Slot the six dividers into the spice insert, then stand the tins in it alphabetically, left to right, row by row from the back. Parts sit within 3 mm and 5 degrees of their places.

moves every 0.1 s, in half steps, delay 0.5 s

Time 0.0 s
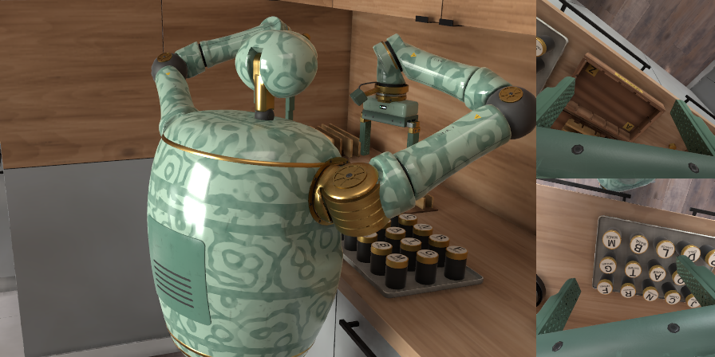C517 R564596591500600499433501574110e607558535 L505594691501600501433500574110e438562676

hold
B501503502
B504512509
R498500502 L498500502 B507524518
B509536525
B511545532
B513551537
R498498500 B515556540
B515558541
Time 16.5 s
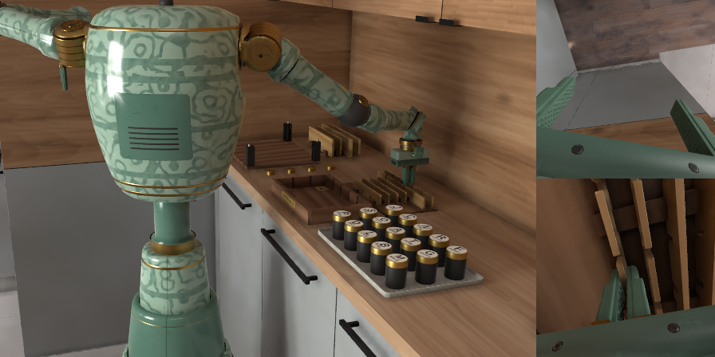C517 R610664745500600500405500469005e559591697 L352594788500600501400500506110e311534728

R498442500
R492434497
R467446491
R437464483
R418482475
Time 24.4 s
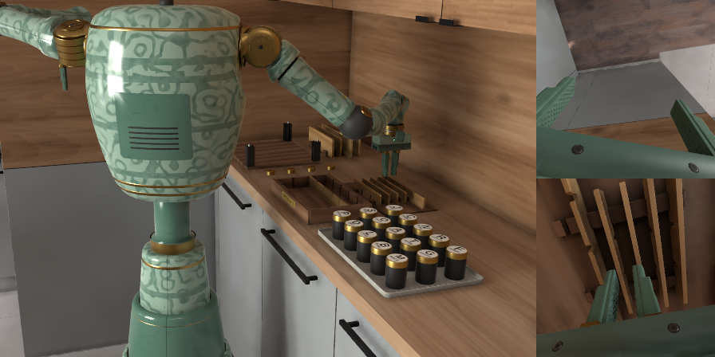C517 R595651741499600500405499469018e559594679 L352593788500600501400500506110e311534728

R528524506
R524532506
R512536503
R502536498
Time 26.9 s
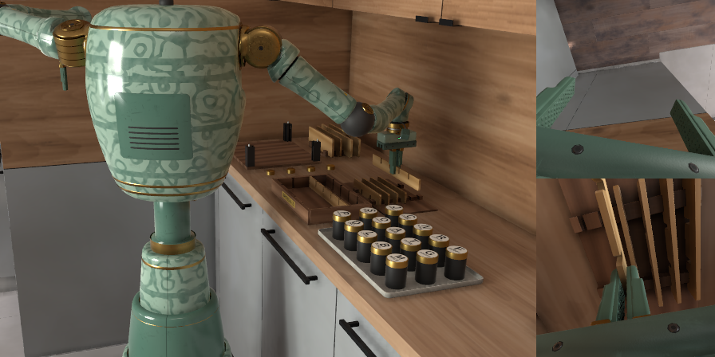C517 R596649741501600500405501469005e560593680 L352594788500600500400500506110e311534728

R398506470500500504500e471510456
R398506470e469512457
R398508470
R398508470502500502500
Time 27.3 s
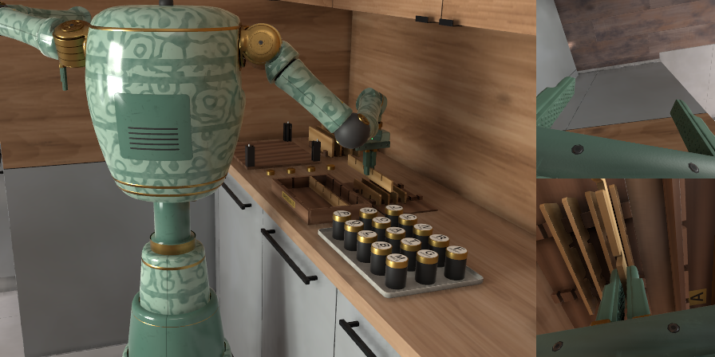C517 R575648734501600501405501470005e555597665 L352594788500600500400500506110e311534728

R402506470e464512467
R420504476e470512478
R445504484e481508486
R473502492
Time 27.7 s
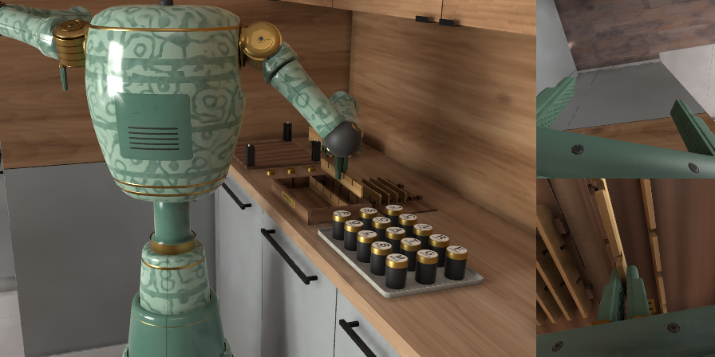C517 R553650726500600502405501470005e549600655 L352594788500600501400500506110e311534728

R492500497
hold
hold
R500500500
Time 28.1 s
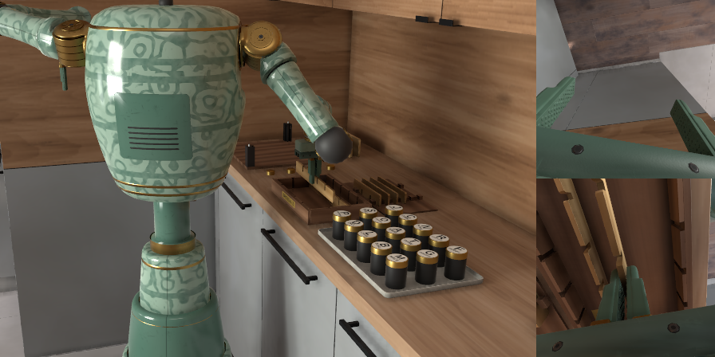C517 R534651720500600503405500470005e542602648 L351594788500600501400500506110e311534728

R500504498
R500510498
R500510498
R500510498
R500510498
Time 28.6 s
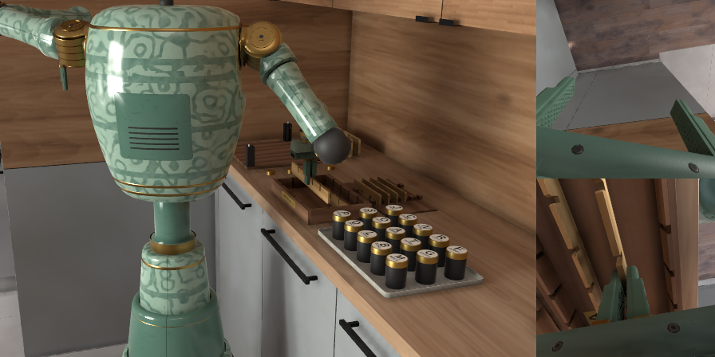C517 R532651720499600502405500470005e541603647 L352594788500600501400500506110e311534728

R500510498
R502506496
R502502494
R500504494498500500500
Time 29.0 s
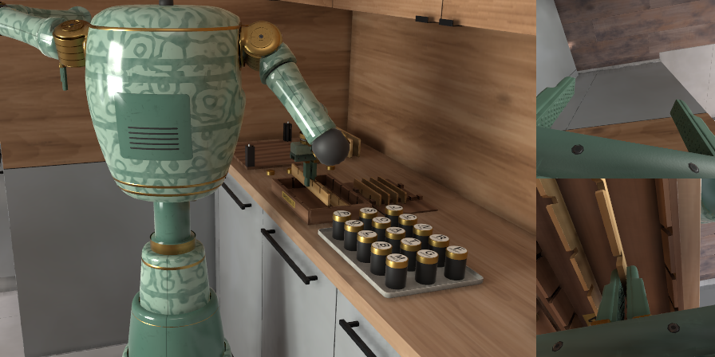C517 R532653719499600502405500470005e540603646 L352594788500600501400500506110e311534728

R500508498494500498500
R500512500
R500512500
R500510500
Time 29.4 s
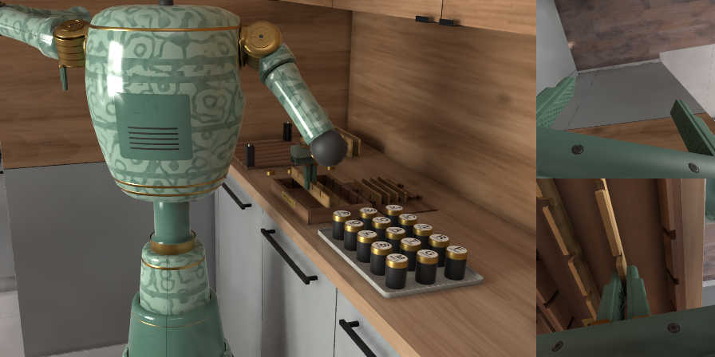C517 R532655719499600502405500470005e539604646 L352594788500600501400500506110e311534728

R500510500e490508501
R498510502e490508501
R498510502e492506501
R500510500
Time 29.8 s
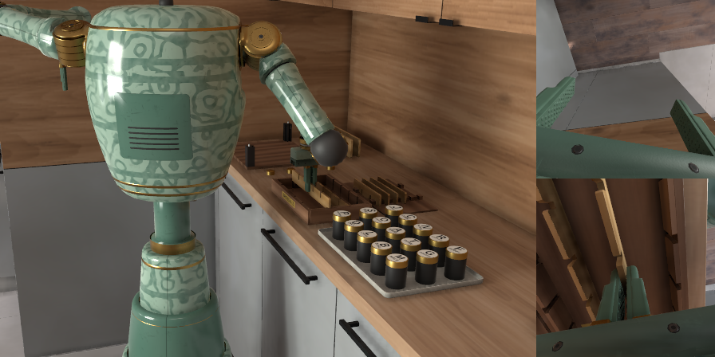C517 R532657718500600500405500470005e539604647 L352594788500600501400500506110e311534728

R500510500
R500510500
R500510500
R500510498
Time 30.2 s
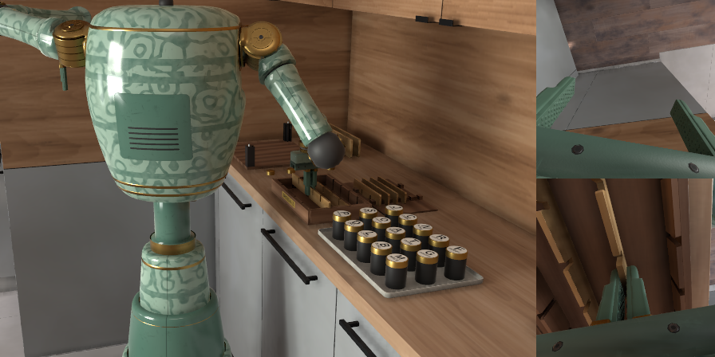C517 R532659719500600500405500470005e537606647 L352594788500600501400500506110e311534728

R500510498
hold
R500504500
hold
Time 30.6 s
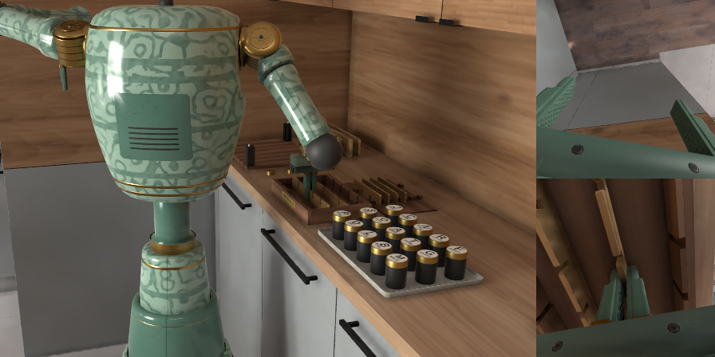C517 R532662719500600500405500470005e536606647 L352594788500600501400500506110e311534728

hold
R500500500
hold
hold
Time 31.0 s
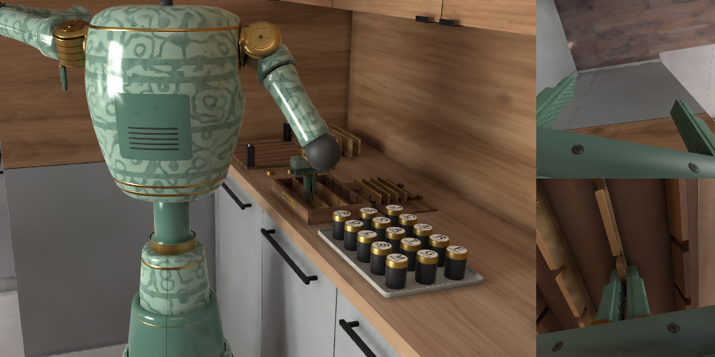C517 R532663719500600500405500470005e535607647 L351594788500600501400500506110e311534728

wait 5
R500500500500500500513
hold
hold
hold
R500494500
R500480500
R502462500
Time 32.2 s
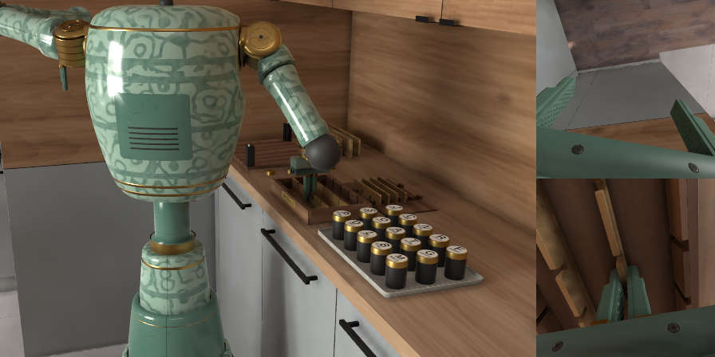C517 R532663719500600500405500470018e536607647 L352594788500600501400500506110e311534728

R514442503
R533432511
R561440519e554468524
R582456527e546474528
R592472529e538480531
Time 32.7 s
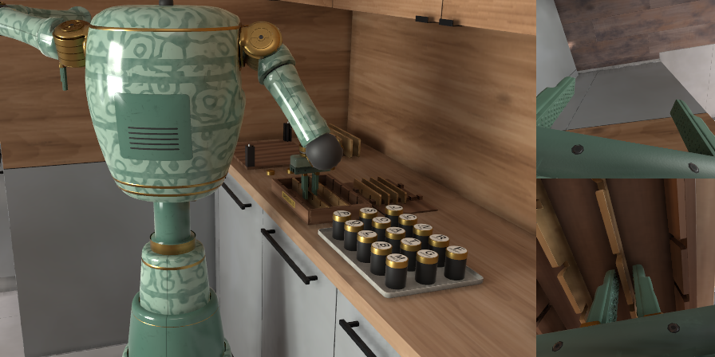C517 R532661719500600500405500470018e536606647 L352594788500600501400500506110e311534728

R596484530e530486532
R596496530e521494536
R596506530e515502541
R598514530e510506545
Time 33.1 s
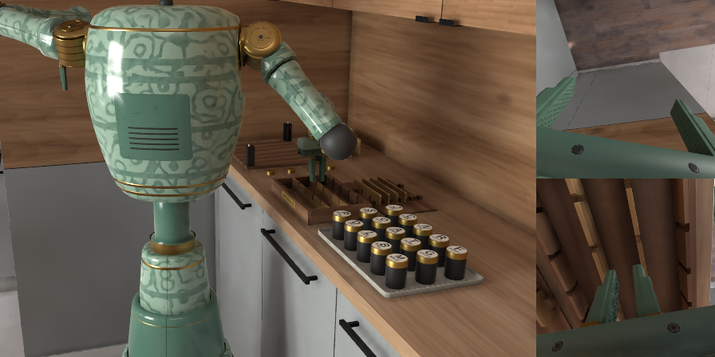C517 R539648721500600500405500470018e546600650 L351594788500600501400500506110e311534728

R596522528e508508551
R594526528e508506555
R586528525e508504557
R567524519500500498500e506502547
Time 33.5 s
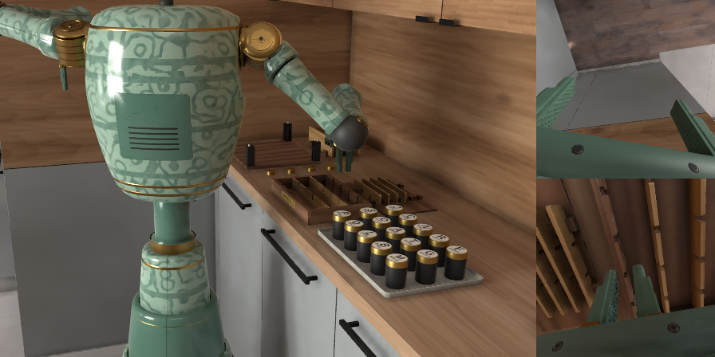C517 R560644728500600500405499469018e553597657 L352593788500600501400500506110e311534728

R545518514e503500532
R522508506
R506502500
hold
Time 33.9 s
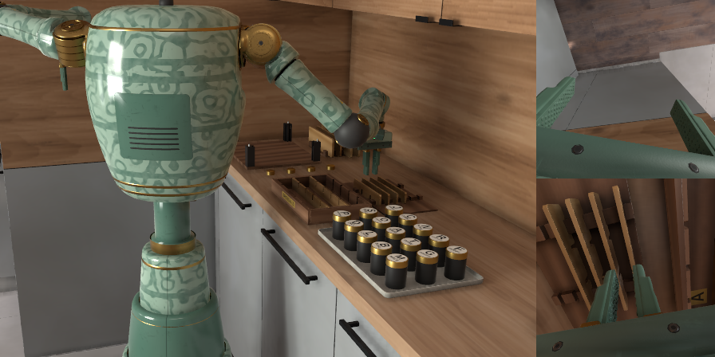C517 R581649736499600499405499469018e555598669 L352594788500600501400500506110e311534728

hold
R516510503
R530522506
R522532506
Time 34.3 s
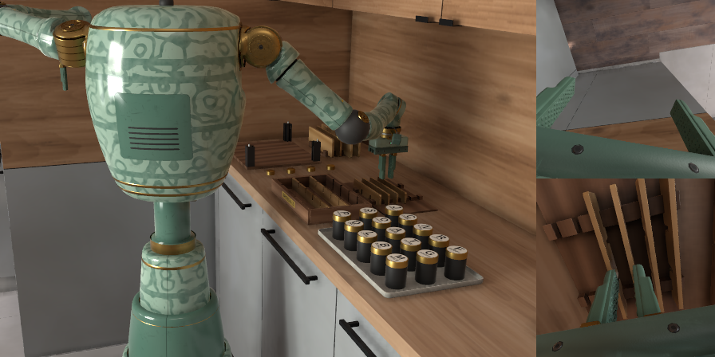C517 R592653739499600499405499469018e556598677 L352594788500600501400500506110e311534728

R510538503
R504538500
R500532500
R500518500
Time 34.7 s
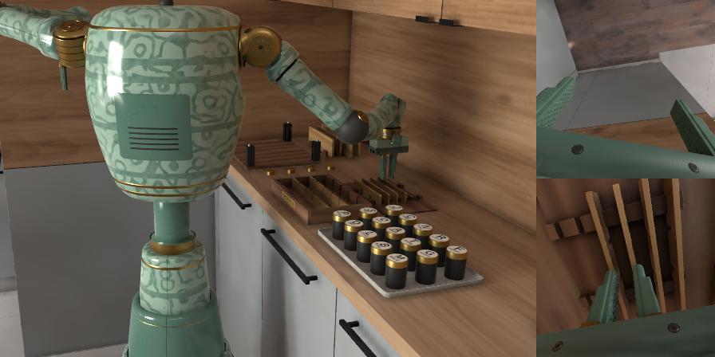C517 R593654739500600500405500469018e556598678 L351594788500600501400500506110e311534728

hold
hold
R498500498500500500482
hold
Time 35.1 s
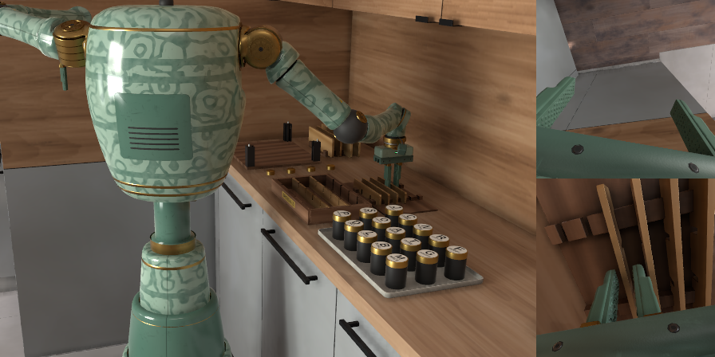C517 R596662740500600499405499469018e555599682 L352594788500600501400500506110e311534728

hold
R500498500
hold
hold
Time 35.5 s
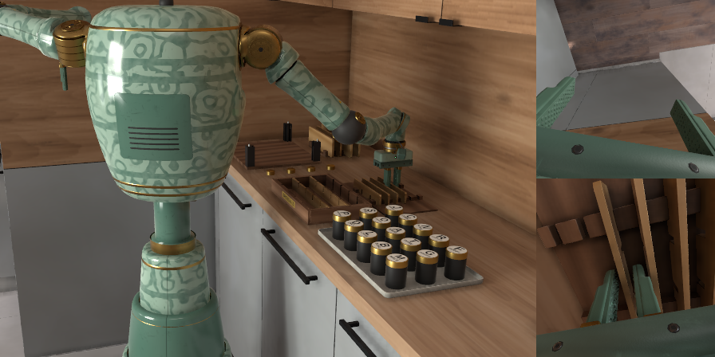C517 R596664741500600500405500469018e555599683 L352594788500600501400500506110e311534728

hold
R500480500
R500456500
R496440500
R486434501500504500500
R462448501500520500500e500500478
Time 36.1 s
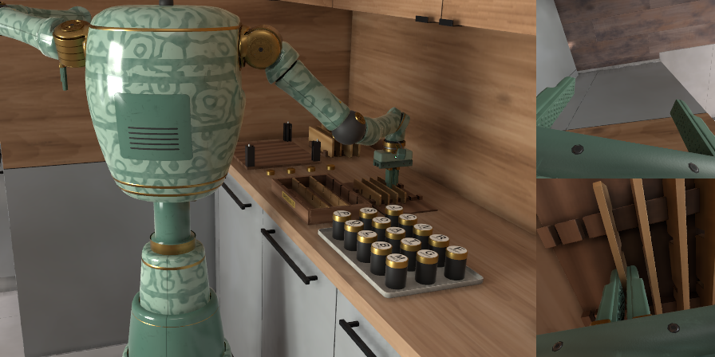C517 R596664741500600500405500469005e555599682 L352594788500600501400500506110e311534728

R436468503502536500500
R425488504502548500500
R425500504502556500500
R425506504502558502500
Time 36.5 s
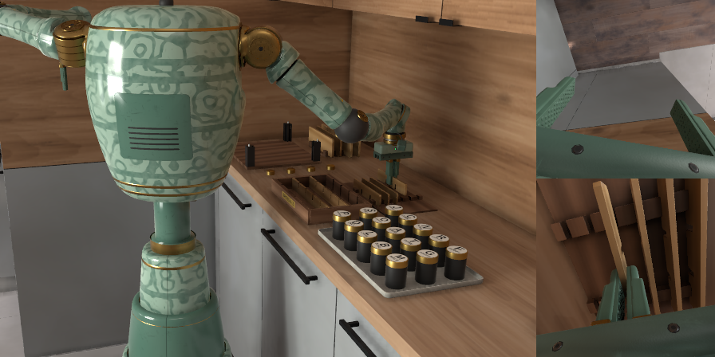C517 R596656741500600500405500469005e557597680 L352594788500600501400500506110e311534728

R428506502502558502500e479518486
R426506502502560500500
R425504504502560498500
R425506504504560500500
